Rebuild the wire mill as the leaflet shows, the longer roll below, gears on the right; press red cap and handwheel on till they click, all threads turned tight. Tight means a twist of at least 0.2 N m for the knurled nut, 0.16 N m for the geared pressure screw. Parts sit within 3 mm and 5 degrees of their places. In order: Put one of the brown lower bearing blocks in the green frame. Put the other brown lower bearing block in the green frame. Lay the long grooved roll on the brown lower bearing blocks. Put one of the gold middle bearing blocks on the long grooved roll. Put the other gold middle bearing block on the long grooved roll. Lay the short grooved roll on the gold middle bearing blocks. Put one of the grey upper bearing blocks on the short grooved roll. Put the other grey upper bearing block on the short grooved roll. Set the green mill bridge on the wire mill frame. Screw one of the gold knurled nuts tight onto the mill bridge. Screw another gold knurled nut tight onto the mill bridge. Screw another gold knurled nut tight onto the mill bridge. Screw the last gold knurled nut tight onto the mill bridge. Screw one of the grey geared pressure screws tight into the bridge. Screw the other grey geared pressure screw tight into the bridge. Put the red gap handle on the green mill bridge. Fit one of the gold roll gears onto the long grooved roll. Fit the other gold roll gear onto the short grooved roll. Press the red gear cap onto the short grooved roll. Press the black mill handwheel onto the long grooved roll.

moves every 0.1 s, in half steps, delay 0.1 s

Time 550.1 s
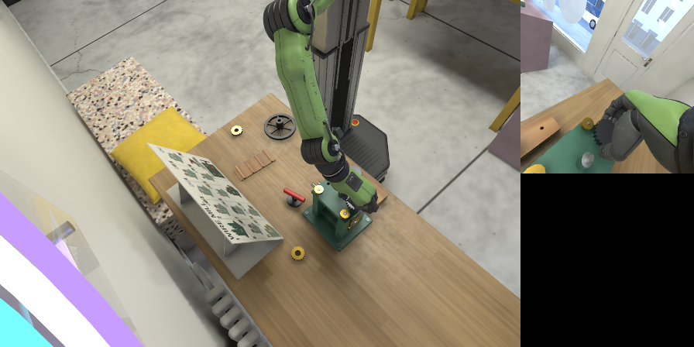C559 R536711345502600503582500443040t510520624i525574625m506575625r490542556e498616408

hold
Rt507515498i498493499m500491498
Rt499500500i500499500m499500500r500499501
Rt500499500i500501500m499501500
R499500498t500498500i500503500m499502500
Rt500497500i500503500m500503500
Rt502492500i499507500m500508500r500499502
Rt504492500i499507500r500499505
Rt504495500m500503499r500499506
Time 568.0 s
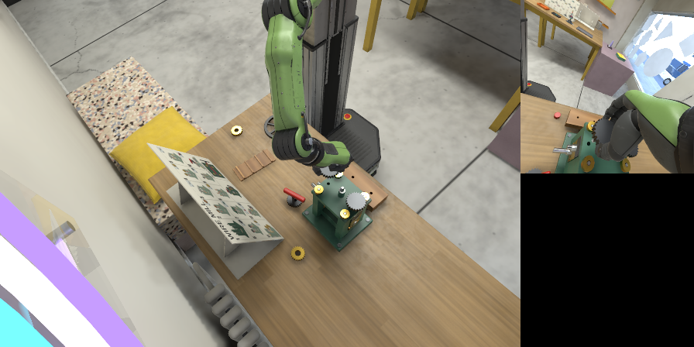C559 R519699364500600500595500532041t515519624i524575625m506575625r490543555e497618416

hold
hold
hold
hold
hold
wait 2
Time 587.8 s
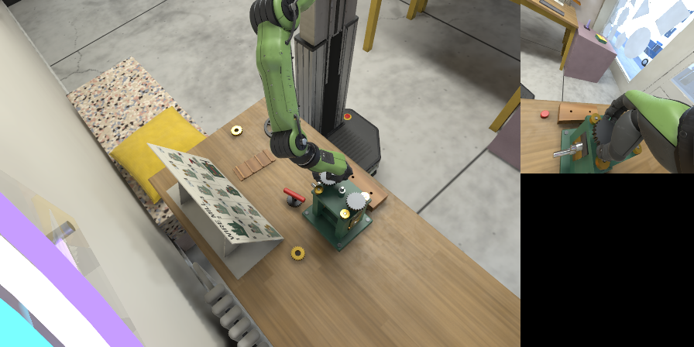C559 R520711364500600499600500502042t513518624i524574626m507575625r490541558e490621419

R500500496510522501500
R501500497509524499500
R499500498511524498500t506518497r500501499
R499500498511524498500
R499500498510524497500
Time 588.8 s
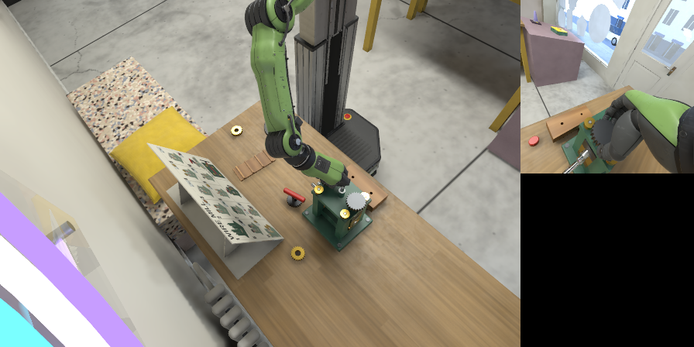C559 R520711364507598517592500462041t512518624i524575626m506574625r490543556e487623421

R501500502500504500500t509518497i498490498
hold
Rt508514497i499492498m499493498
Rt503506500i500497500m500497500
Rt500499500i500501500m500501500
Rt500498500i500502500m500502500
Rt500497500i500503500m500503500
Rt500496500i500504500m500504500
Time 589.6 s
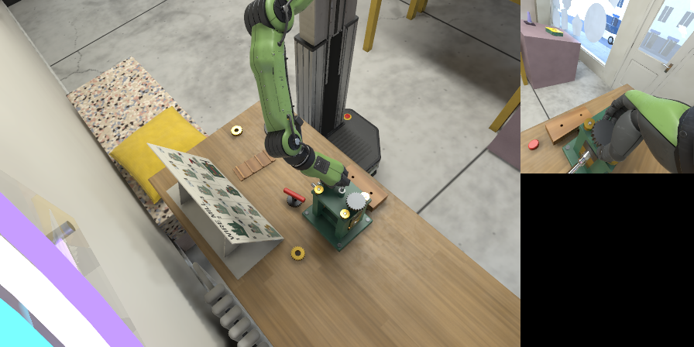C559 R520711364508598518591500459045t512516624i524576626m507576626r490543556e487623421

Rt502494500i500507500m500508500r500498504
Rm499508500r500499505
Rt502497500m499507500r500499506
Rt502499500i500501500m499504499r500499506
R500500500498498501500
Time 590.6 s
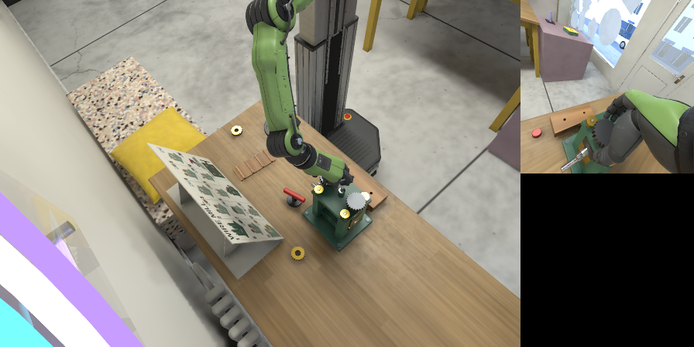C559 R519711364503599511597500476060t515510624i524584626m506586625r490540566e488622420

R502500503482462501500m500498500
R500498504482462501500
R500498504484464500500
R501498502488478500500
R500500500496492500500
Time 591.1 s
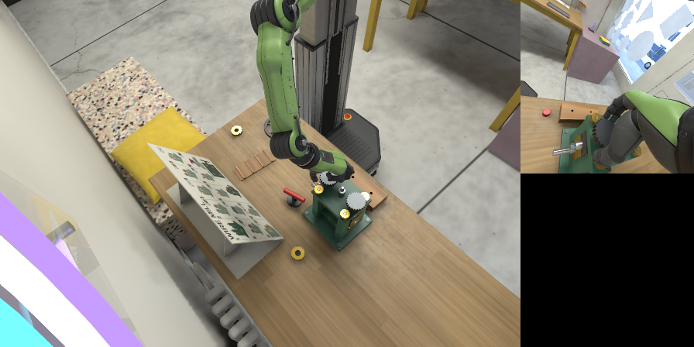C559 R520711364501600495599500512059t515510624i524584626m506583625r490540566e491621419

hold
hold
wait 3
Rt500508500i500493500m500492500
Rt500512500i500489500m500488500
Rt500512500i500488500m500488500
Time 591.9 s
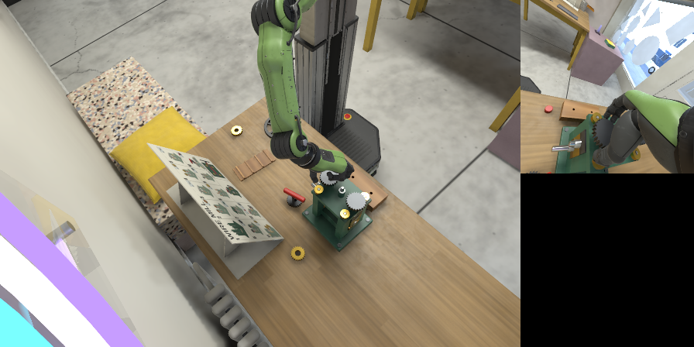C559 R519711364501600493599500515056t515511624i524582626m506581625r490540566e491621418

Rt500510500i500494500m501500500
Rt501507499i499496499m500496498r500500499
R498500501t501518496i498491498m500491497r500500497
Rt502525494i498487497m500486496
Rt502526493i498485497m500485496r500500497
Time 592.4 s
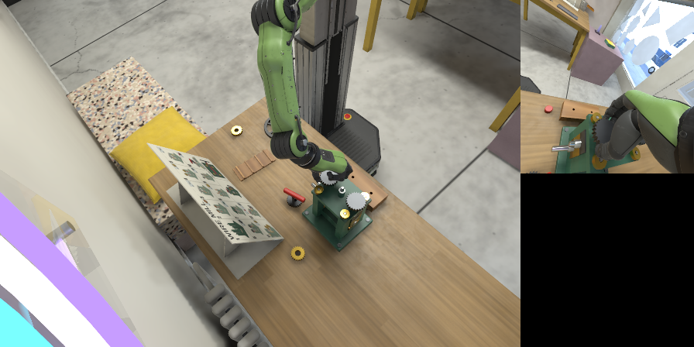C559 R519711364501600493599500515042t515519624i524576626m506575625r490540564e491621418

R501498502500504500500r500500497
R500498500504512500500
R502500499509518499500r500500497
R501500497510520501500
R501498497510522501500t506526493r500501497
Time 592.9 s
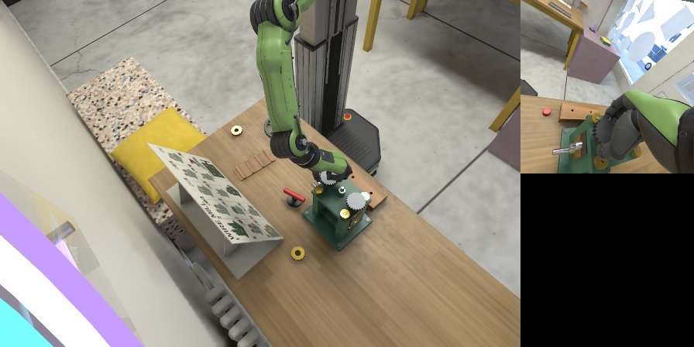C559 R520711365501600497600500508041t512519624i524574626m506575625r490540560e490621419

R500498496510522501500
R500500496507518500500
R500500496504512500500t510526493i498487497m499486495r500501498
hold
hold
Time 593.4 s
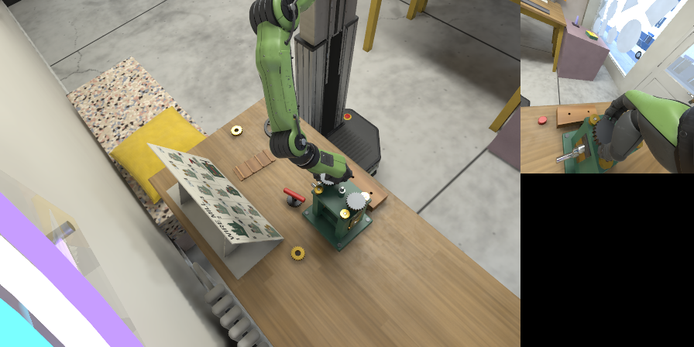C559 R520711365500600504600500492040t511519624i525574626m507575625r490542556e490621419

Rt508521495i498489498m499488497r500501500
Rt502508499i499496499m500496499
Rt499500500i500501500m500501500r500500501
Rt499498500i500502500m500502500r500499500
Rt500497500i500503500m500503500r500499500
Rt500496500i500504500m500504500
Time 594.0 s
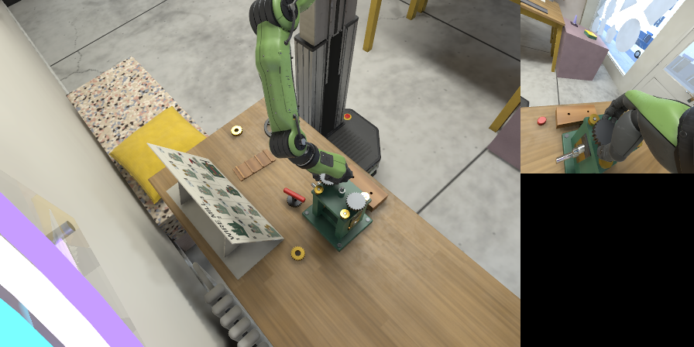C559 R520711364500600504600500492044t511517624i525576626m506577625r490542556e490621419

Rt502492500i499508500m500507500r500499504
Rt503494500i499506500m500504500r500499505
R501500502i499503500r500500506
Rr500499506
Rt501500500
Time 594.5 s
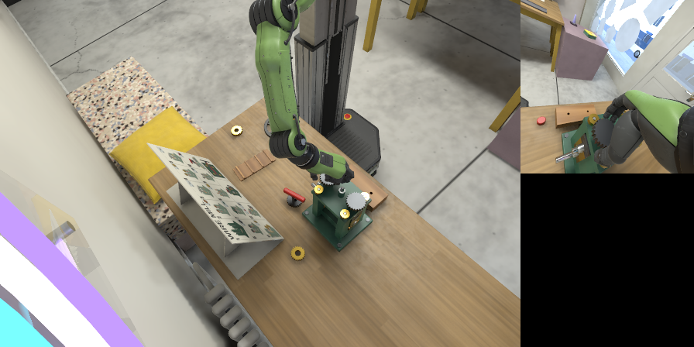C559 R519711364500600504600500491059t514510624i524584626m506583625r490541561e490621419

hold
Rr500500501
hold
hold
R501500502493486500500
R501500502486474499500
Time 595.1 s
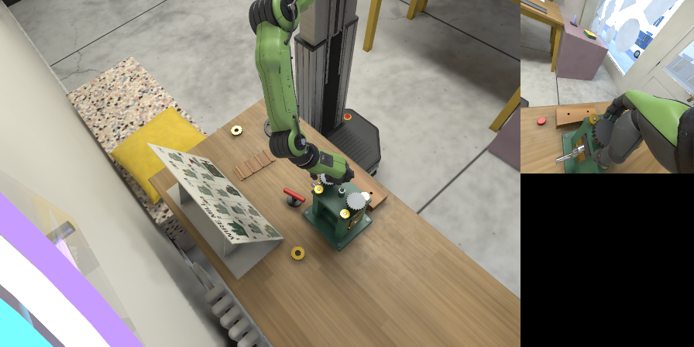C559 R520711364500600504600500492059t515510624i524584626m506583625r490540566e490621419

R501500502484468500500
R501500502486470499500
R501500502490480499500
hold
hold
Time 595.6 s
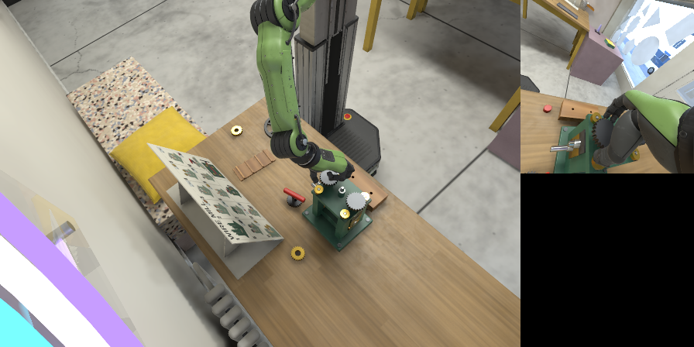C559 R520711364501600492599500516059t515510624i524584626m506583625r490540566e490621419

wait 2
Rt500509500i500492499m500492500
Rt500513500i500489499m500488500
Rt500512500i500488500m500488500
Rt500499500i500494500m500499500
Rt501509498i499497499m500496498r500500499
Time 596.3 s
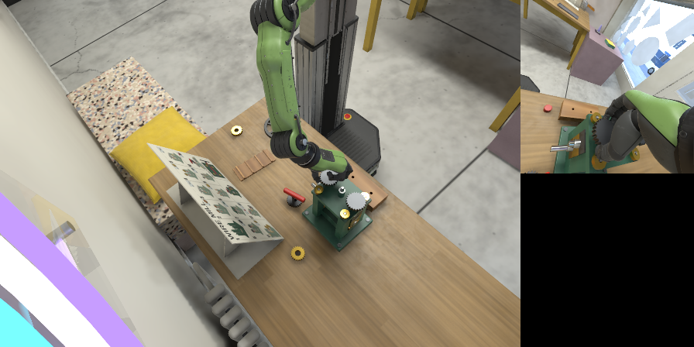C559 R520711364501600492599500515043t515517625i524575626m506575626r490540566e490621419

Rt502521495i498493498m500491496r500500497
Rt503530493i498489498m499487496
Rt502528493r500500497
R500498500503504501500t502528493i499486497m500485496r500500497
R502498499507514500500i499485497
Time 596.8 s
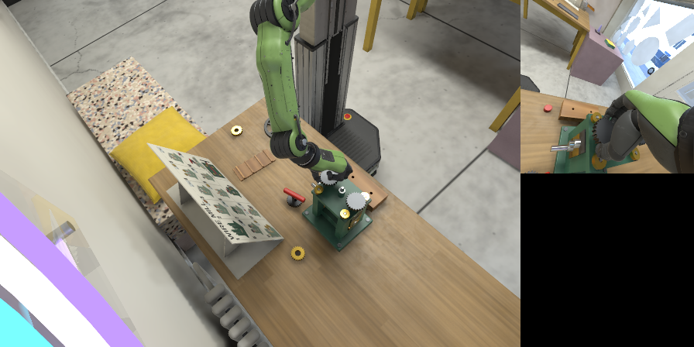C559 R520711364501600492599500515041t515519624i524575625m506575625r490540562e490621419

R501500497510520501500r500500497
R501500497510520501500
R501500497510522501500t505528492i497487497r500501497
R501500497511522498500
R500498496508518498500t509528493
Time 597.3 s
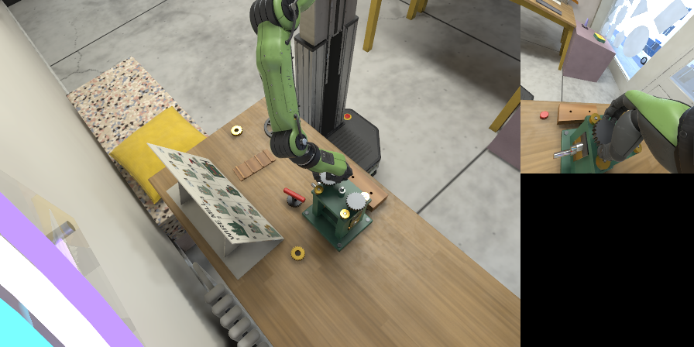C559 R520711364500600500600500500040t511519624i525574625m507575625r490541558e490621419

Rr500501499
R501500497
Rt512528492r500501499
hold
Rt506515498i499493499m499492498
Rt499500500i500499500m500499500
Rt500498500i500501500m500501500r500500501
Rt500498500i499503500m500503500
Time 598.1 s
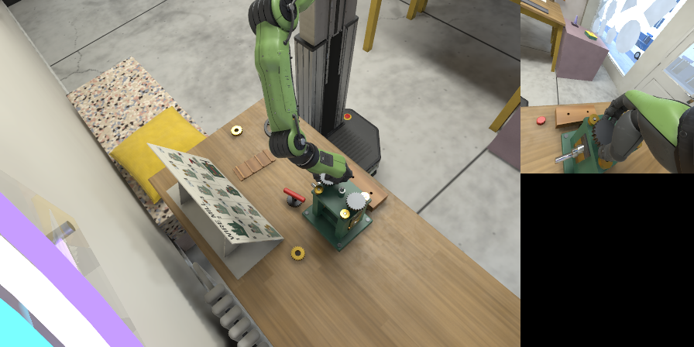C559 R520711364501600503600500492044t509517624i525575625m507576625r490542556e489621419

Rt500497500i499504500m500504500
Rt502492500i499508500m500507500r500499502
Rt504493500r500499505
Rt504496500i500504500r500498506
Rt503499500i500501500m499501500r500499506
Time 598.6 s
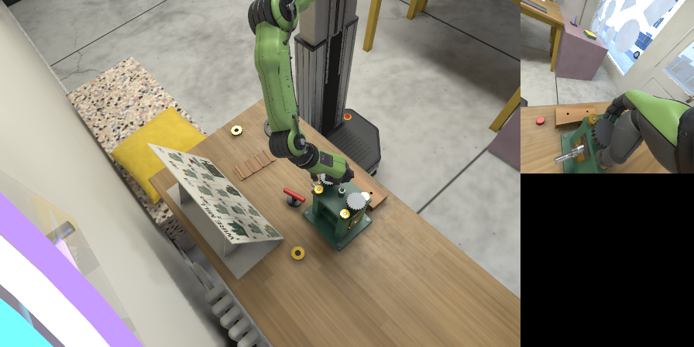C559 R520711364501600503600500492058t512510624i524583625m507583625r490541560e489621419

Rt502500500r500499504
hold
Rr500500501
Rr500500501
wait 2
R500482500502492499500t501506500i500495500m500492500
R497462495502488496500m500490500
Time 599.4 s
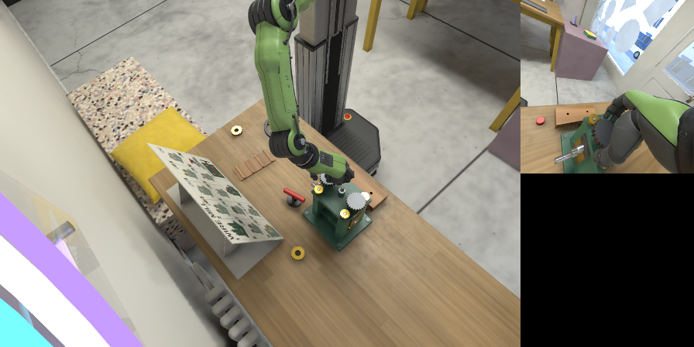C559 R520710364501600503600499492059t514510624i524583625m506583625r490540566e490621419

R487450478498498492500i500495500m500495500
R474452464491516489500t500504500i500495500m500496500
R463474457490532487500t500504500i500495500
R457500458488544486500
R457522462488550484500i499499500m500498500
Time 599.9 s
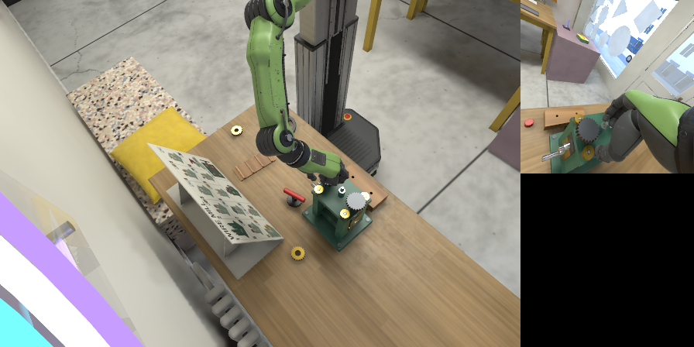C559 R514701356509600497598490481041t515518624i524575625m506574625r490540566e483623423

R461534469487550482500t501510498i499495499m500495498r500500498
R465546476490550483500t500502500i500498500m500499500r499500500
R470552480492550482500t500509499i500495499m500497499r500500498
R473560486492550482500t499496501i500502500m500503501r500500501
R480564489493550483500
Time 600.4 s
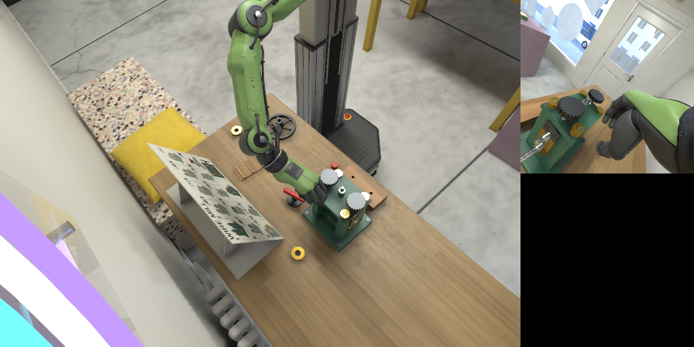C559 R505712348520596481576472441030t515525623i524570625m506570625r490540565e471639433

R485566490493552488500i500503501
R489564493495552491500
R487556494498550497500
R485546495498548501500
R481536495498546504500
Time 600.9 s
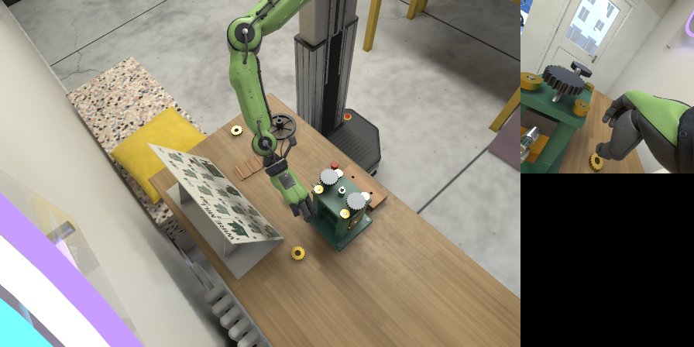C559 R500727346518593469542464417038t515520624i524573626m506573625r490540566e467652440

R477528497498544508500
R476518502499542510500
R474514508501542509500
R477510516500544507500
R480510525501544506500
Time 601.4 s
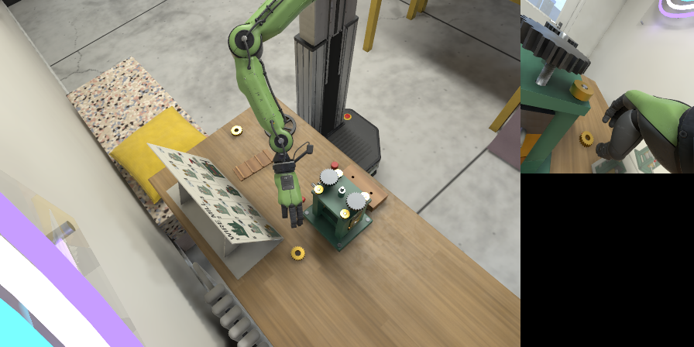C559 R494734346498594465508465407038t515520624i524573626m506573625r490540566e467660444

R488512535501544502500
R493516543502544499500
R502518555502544496500
R508518562502546496500
R517516569503546494500
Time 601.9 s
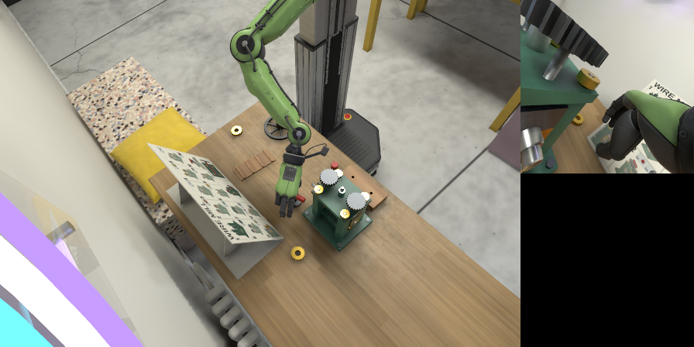C559 R491738358484594470466466412038t515520624i524573626m506573625r490540566e468669449

R522516573504542491500
R518512559503534494500
R512506541502522496500
R507504519502512499500
R501504506502504499500
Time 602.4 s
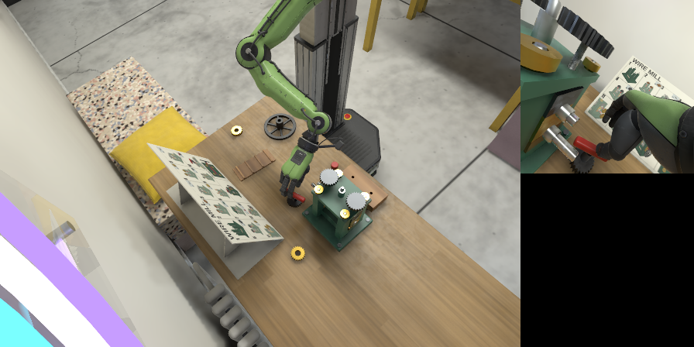C559 R495741372481596477440471426038t515520624i524573626m506573625r490540566e470677453

hold
hold
hold
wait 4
R500510500502496499500t500501500i500499500m500499500
R501524497503492498500
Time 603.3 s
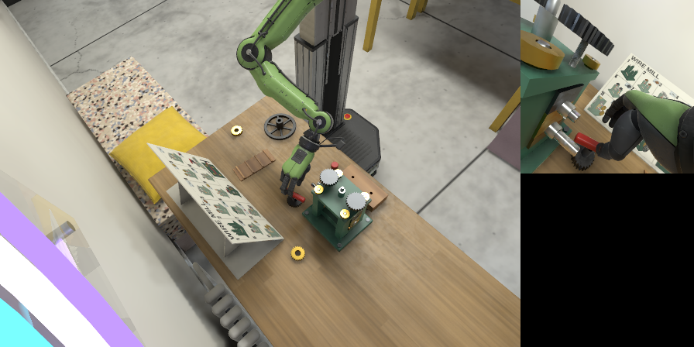C559 R495742373482596478439472426038t515520624i523573626m506573625r490540566e471678454

R500538496506490494500
R500546496508490493500
R499540498506494494500
R500528500
R500512500502498499500
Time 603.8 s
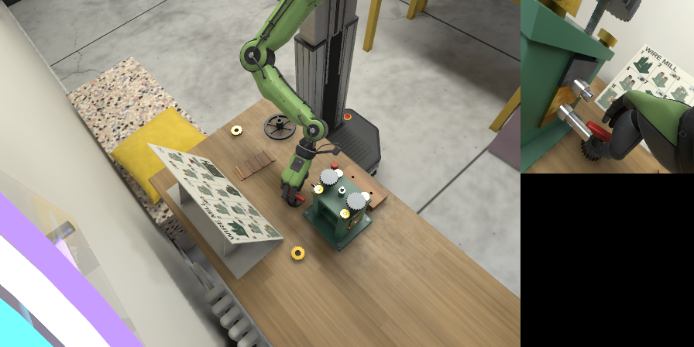C559 R495751372487598482443478421036t515521624i523572626m506572625r490540566e473682456

hold
R501500502500500500500
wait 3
Rt500504500i500494500m500495500
hold
Rt500504500i500494500m500495500
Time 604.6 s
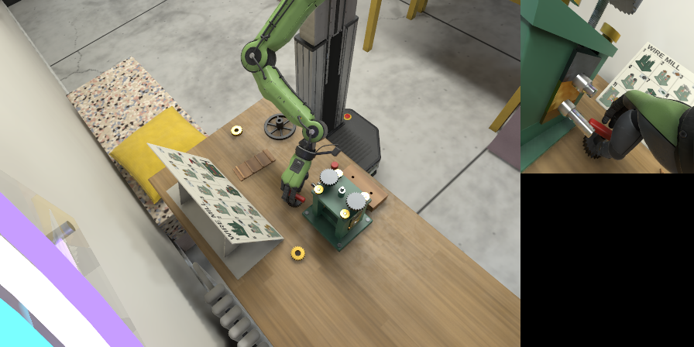C559 R495752372487598483443479420032t515523624i524569626m506569625r490540566e473683456

Rt500504500i500494500m500495500
Ri500494500m500495500
Rt500504500i500494500m500495500
Rt500504500i500494500m500495500
Rt500504500i500499499m500495500
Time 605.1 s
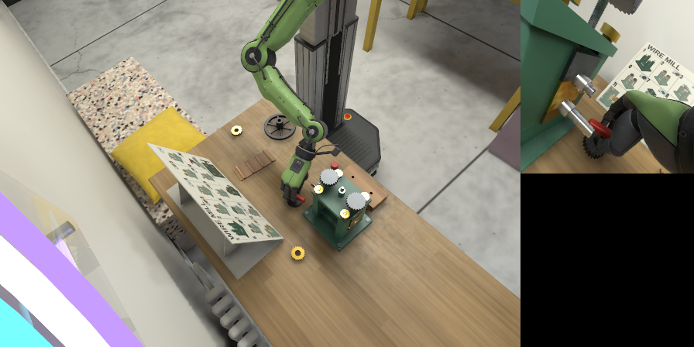C559 R495752372487598483443479420018t515528624i524561626m506562626r490540566e473683456

Rt500504500i500500499m500495500
Rt500502499i500496499m500498499
Rt501509497i499492498m500495497r500500498
R500500500t502517494i498489497m500492495r500500497
Rt502519494i498490497m500491496
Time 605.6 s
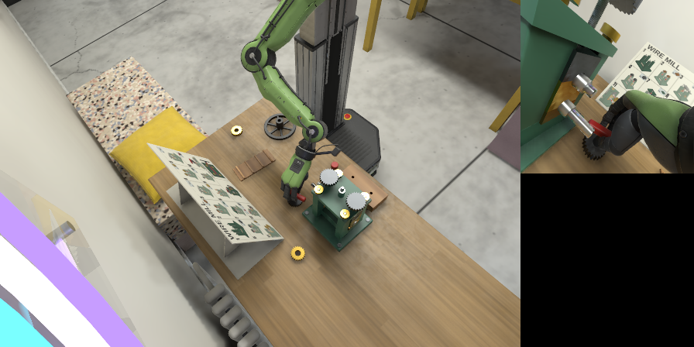C559 R495752372487598483443479420013t515531624i524558625m506559625r490540565e473683456

Rt502519494r500500497
Rr500500497
Ri498490496
Rr500501497
hold
hold
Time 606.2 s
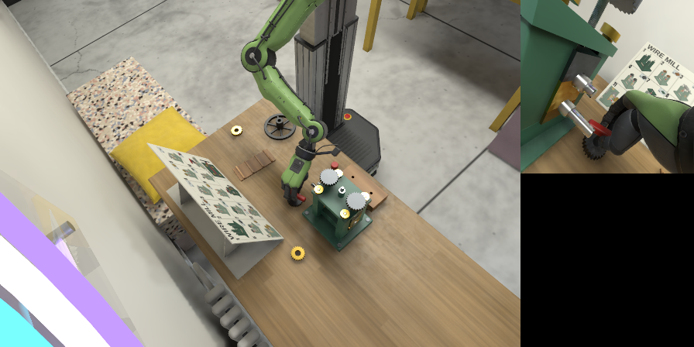C559 R495752372487598483443479421011t515532624i524557625m507558625r490541559e473683456

R500474500497500502500r500501498
R499450498492498507500
R493444483494482513500
R486454469497468518500m499492496r500501498
R484472456501458518500
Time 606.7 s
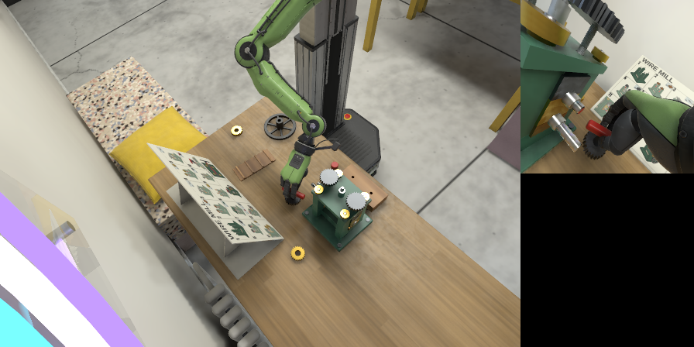C559 R494744370483596477452472417011t515531624i524557625m507558625r490542557e469676454

R484490449504452514500
R489494446504450511500
R497488446502450511500
R504478447499450510500
R507468448496450509500
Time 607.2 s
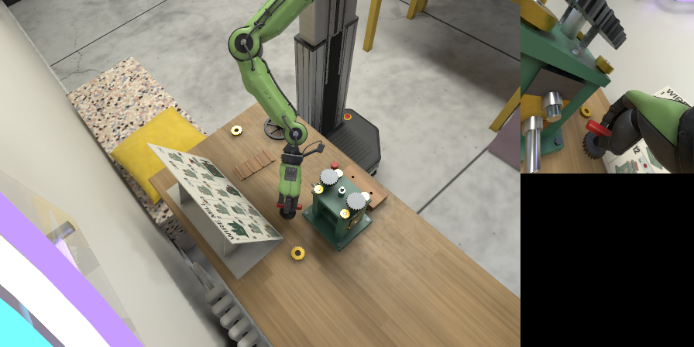C559 R491740356482594471496470405011t515531624i524557625m507558625r490543555e467664448

R512462449493450508500
R516458452492450507500
R519452457490450506500
R520444463489452504500
R524440470488452503500
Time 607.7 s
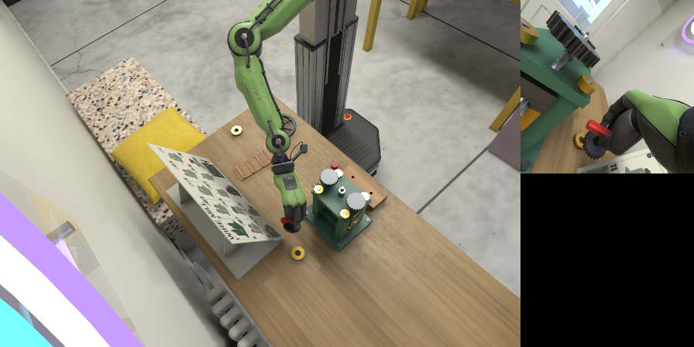C559 R495729343491591459541466415011t515531624i524557625m507558625r490543555e467657442

R527434475488452503500
R531430482488450500500
R533426490490450499500
R539422500491450496500
R546418512493450495500
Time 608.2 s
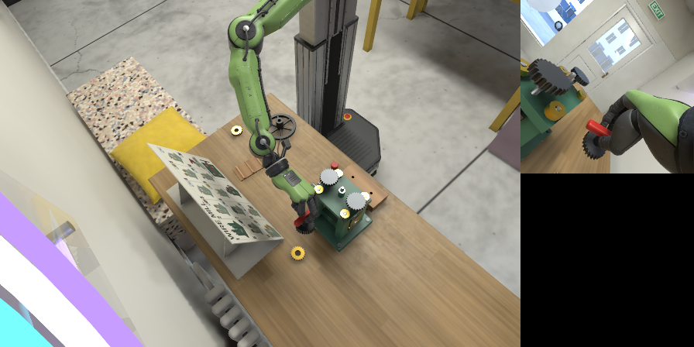C559 R503711337512586451574459446011t515531624i524557625m507558625r490543555e469648437

R554420529500450496500
R562426543507448496500
R568442558516450500500
R568460565522452506500
R562476571522452515500
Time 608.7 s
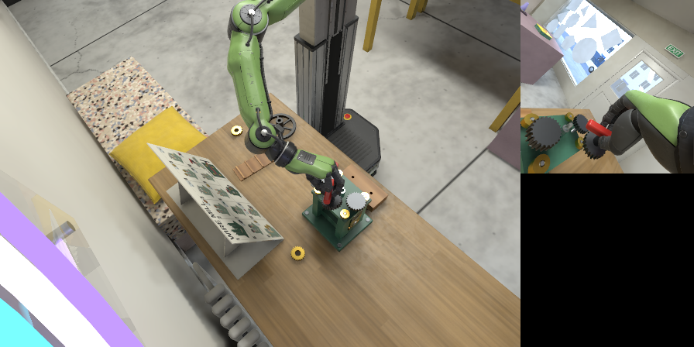C559 R519693347534588466589459482011t515531624i524557625m507558625r490543555e472635432

R553492571520452518500
R544498567517452520500
R536500562512452521500
R529500557508450518500
R524498553506448515500
